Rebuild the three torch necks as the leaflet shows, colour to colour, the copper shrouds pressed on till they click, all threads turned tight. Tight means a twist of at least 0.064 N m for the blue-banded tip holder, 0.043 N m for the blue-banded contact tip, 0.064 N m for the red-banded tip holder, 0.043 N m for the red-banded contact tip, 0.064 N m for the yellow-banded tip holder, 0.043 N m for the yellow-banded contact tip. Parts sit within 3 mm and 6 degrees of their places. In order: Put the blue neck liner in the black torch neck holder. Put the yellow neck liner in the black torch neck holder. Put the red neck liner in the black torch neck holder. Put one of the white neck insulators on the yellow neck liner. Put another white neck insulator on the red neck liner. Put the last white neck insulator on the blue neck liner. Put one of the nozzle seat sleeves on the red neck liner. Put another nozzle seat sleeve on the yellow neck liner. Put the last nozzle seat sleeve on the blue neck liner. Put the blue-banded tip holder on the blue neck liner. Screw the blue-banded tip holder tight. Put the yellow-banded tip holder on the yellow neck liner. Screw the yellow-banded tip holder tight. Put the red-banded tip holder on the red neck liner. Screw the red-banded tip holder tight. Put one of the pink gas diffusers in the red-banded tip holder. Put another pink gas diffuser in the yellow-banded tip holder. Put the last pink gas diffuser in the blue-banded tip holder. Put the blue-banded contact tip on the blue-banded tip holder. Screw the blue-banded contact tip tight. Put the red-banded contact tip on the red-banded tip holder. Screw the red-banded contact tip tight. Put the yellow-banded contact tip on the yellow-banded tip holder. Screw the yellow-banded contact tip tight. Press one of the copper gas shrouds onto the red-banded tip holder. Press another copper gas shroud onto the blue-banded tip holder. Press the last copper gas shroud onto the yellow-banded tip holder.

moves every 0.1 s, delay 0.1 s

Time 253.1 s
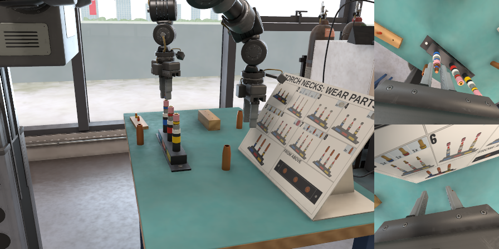C518 R549574477500600500515500401046e510476437 L482563518500600500578500438018e475452563

L500500500500439500500
L500500500500440500500
L500500500500440500500e500506506
L500499500500439500500
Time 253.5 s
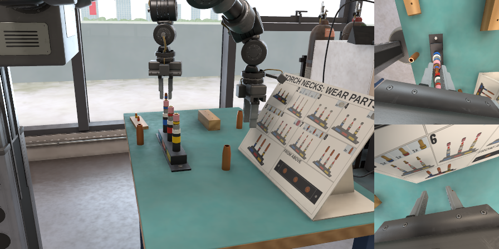C518 R549574477500600500515500401046e510476437 L482563518500600500599500516018e475455565

L500500500500439500500
L499500500500440499500e501508504
L500500500500439499500
L500500500500439500500
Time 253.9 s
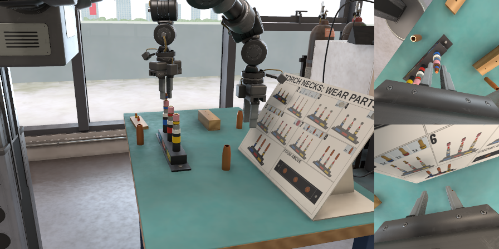C518 R549574477500600500515500401046e510476437 L482563518500600500555500583018e475458567

L500500499500439500500e500505505
L500500500500439500500
L500499500500440500500
L499500500500439500500e500506505
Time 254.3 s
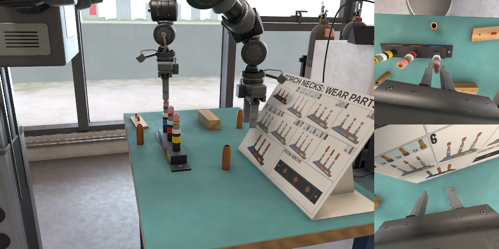C518 R549574477500600500515500401046e510476437 L482563518500600500475500597018e475461569

L500500500500440500500
L500500500500439500500
L500500500500439500500
L500500499500439500500e501507501
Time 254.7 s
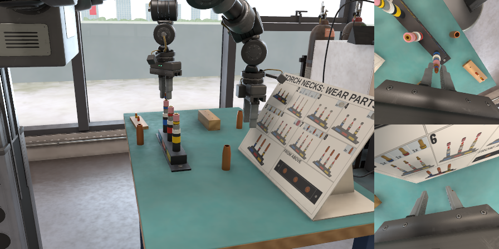C518 R549574477500600500515500401046e510476437 L482563518500600500408500538018e475464571

L499500500500439500500
L500500500500439500500
L500500500500439500500e500506503
L500500500500439500500
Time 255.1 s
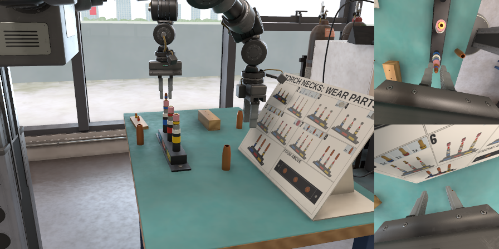C518 R549574477500600500515500401046e510476437 L482563518500600500405500467018e475466571

L500500500500439500500
L499500500500439500500e500506503
L500499500500451500500
L500499500500474500500
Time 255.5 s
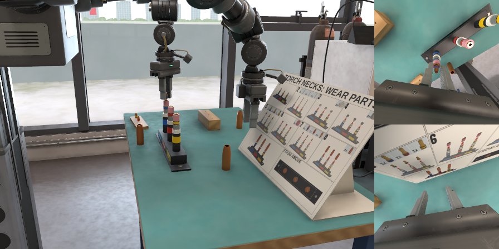C518 R549574477500600500515500401046e510476437 L482563518500600500459500409018e475468572

L500500500500492500500
hold
hold
L500500500500500500488
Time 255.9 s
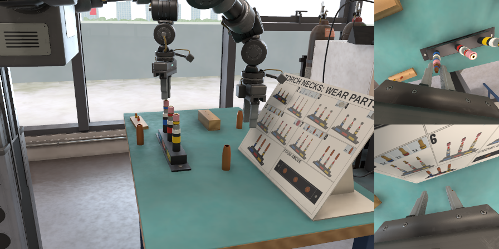C518 R549574477500600500515500401046e510476437 L482563518500600500472500404018e475469572

hold
hold
hold
L499500500500504500500
L499500500500523500500
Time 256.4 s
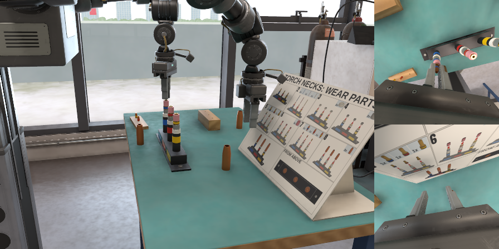C518 R549574477500600500515500401046e510476437 L482563518500600500472500404009e475469572

L499500500500545500500e500494498
L499500500500557500500
L499500500500561500500
L499500500500561500500e500492496
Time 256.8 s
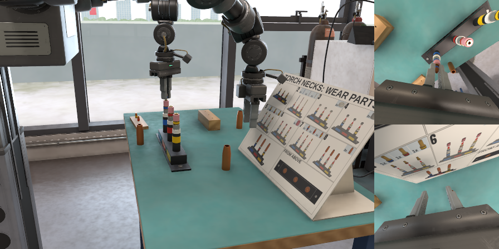C518 R549574477500600500515500401046e510476437 L482563518500600500423500436009e475467572

L499500500500561500500
L499500500500561500500
L499500500500560500500
L499500500501560500500e500492495
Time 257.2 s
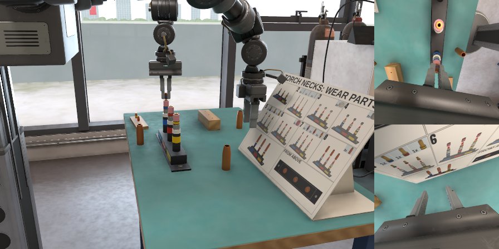C518 R549574477500600500515500401046e510476437 L482563518500600500401500513009e475464571

L499500500501561500500
L499500500500561500500
L499500500500561500500e500493495
L499500500500560500500
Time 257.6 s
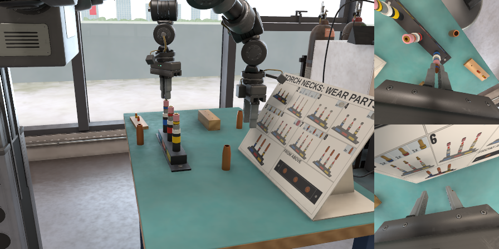C518 R549574477500600500515500401046e510476437 L482563518500600500443500582009e475461569

L499500500500561500500
L499500500500561500500e499491495
L499500500500561500500
L499500500501561500500
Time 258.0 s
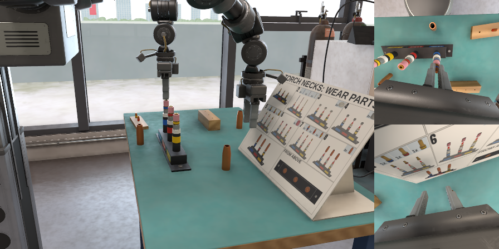C518 R549574477500600500515500401046e510476437 L482563518500600500522500598009e475458567

L499500500501561500500
L499500500500561500500e500493494
L499500500500561500500
L499500500500561500500
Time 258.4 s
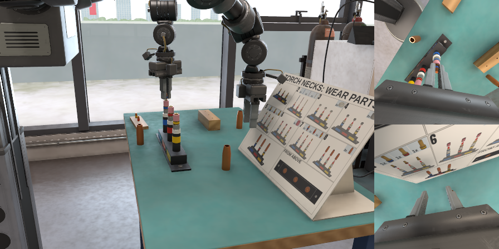C518 R549574477500600500515500401046e510476437 L482563518500600500587500550009e475455565

L499500500500561500500e499492494
L499500500500560501500
L499500500501561500500
L499500500501561500500
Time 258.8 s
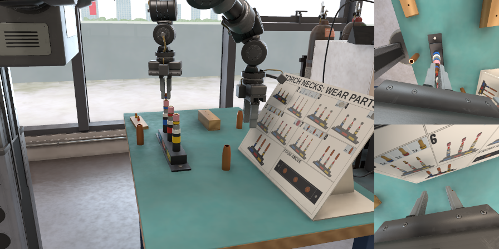C518 R549574477500600500515500401046e510476437 L482563518500600500595500470009e475452563

L499500500500561500500e499493493
L499500500500560501500
L499500500500557500500
L499500500500538500500
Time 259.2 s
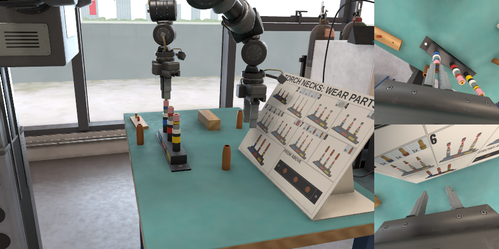C518 R549574477500600500515500401046e510476437 L482563518500600500542500409009e474449561

hold
hold
L499500500500500500500
hold
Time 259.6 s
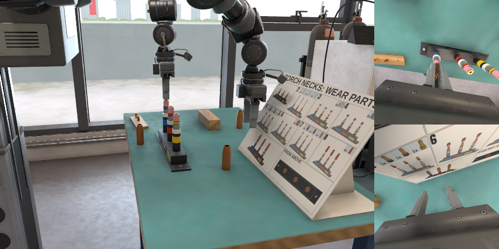C518 R549574477500600500515500401046e510476437 L482563518500600500519500402009e474449561

hold
L499500500500499500509
hold
hold
hold
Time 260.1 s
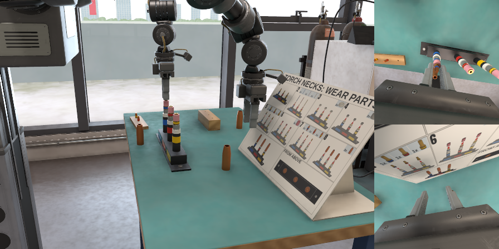C518 R549574477500600500515500401046e510476437 L482563518500600500520500402018e474449561

L501500500500487500500
L501500500500466500500e501503501
L500500500500448500500
L500500500500440500500
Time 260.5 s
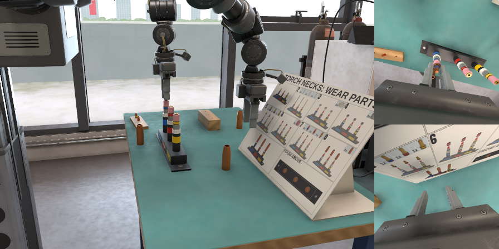C518 R549574477500600500515500401046e510476437 L482563518500600500547500412018e474450561

L499500500500439500500
L500500500500440500500e501507504
L500500500500439500500
L500500500500439500500
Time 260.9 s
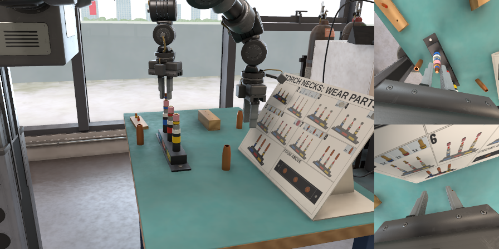C518 R549574477500600500515500401046e510476437 L482563518500600500597500475018e475453564

L499500499500439500500e500505505
L500500500500439500500
L500500500500439500500
L500500500500440500500
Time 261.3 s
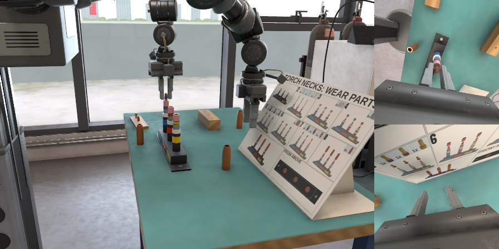C518 R549574477500600500515500401046e510476437 L482564518500600500584500555018e475456566

L500500500500440499500e501507504
L500500500500439499500
L500500499500440500500
L499500500500440500500e500507504
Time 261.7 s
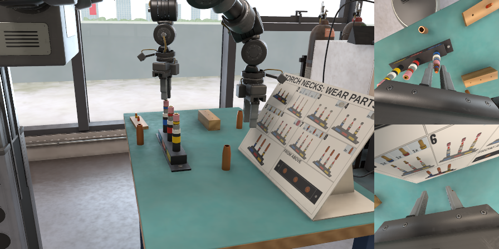C518 R549574477500600500515500401046e510476437 L482564518500600500516500599018e475460568

L500499500500440500500
L500500500500439500500
L500500500500439500500e500505505
L500500500500439500500
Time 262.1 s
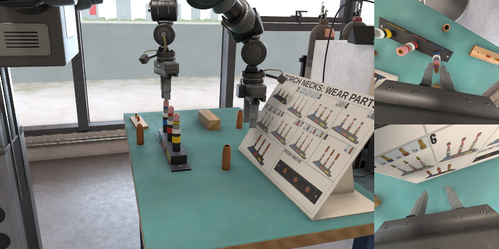C518 R549574477500600500515500401046e510476437 L482564518500600500439500579018e475462570

L500500500500439500500
L499500499500439500500
L499500500500439500500e500505502
L500500500500439500500
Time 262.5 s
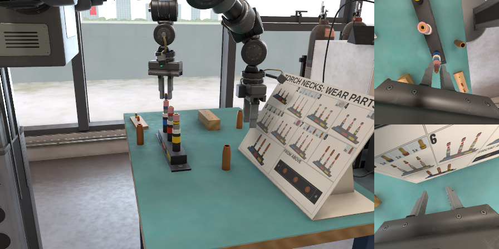C518 R549574477500600500515500401046e510476437 L482564518500600500400500508018e475465571

L500500501500439500500
L500500500500439500500
L500500500500440500500e500506503
L500500500500439500500
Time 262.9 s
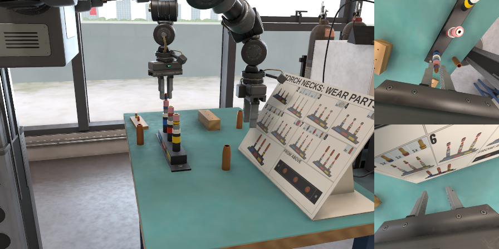C518 R549574477500600500515500401046e510476436 L482564518500600500427500432018e475468572

L500500500500452500500
L500500500500474500500
hold
hold
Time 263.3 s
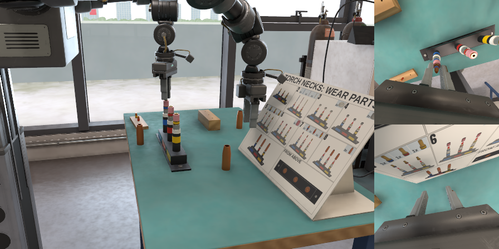C518 R549574477500600500515500401046e510476436 L482564518500600500473500404018e475470573

hold
L499500499500500500489
hold
hold
L500499500
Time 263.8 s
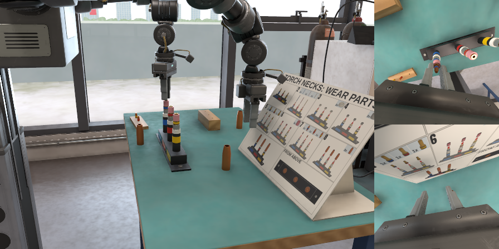C518 R549574477500600500515500401046e510476436 L482564518500600500473500404009e475470572

hold
hold
L500499500500513500500
L500499500500535500500e500494499
L500499500500552500500
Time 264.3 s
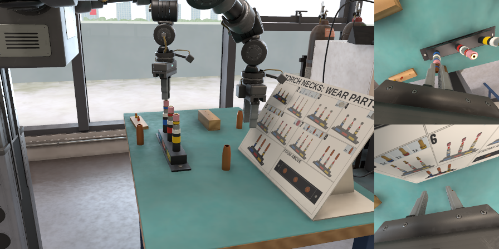C518 R549574477500600500515500401046e510476436 L482564518500600500454500411009e475469572

L500500499500559500500
L500500499500561500500e500490498
L500500499500561500500
L500500499500561500500
